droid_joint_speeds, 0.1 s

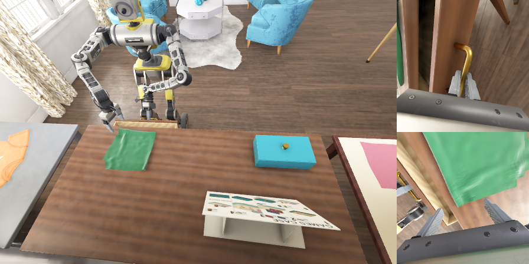R joints 91 7 -103 51 94 -78 -32, 590 -60 872, 10 -2 -99, 97 -23 10, 93. L joints 59 22 -112 106 6 -80 19, 416 48 707, 69 -1 -72, -72 0 -69, 12. Torso joints 367. Base. Camera 1187 513 1674, -57 -9 -82, -7 100 -6

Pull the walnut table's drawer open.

[0.00, 0.00, 0.00, -0.01, 0.00, 0.00, 0.00, 0.15, -0.13, 0.14, 0.10, 0.53, 0.52, -0.18, -0.14, 1.00, 0.000, 0.000, 0.000, 0.00]
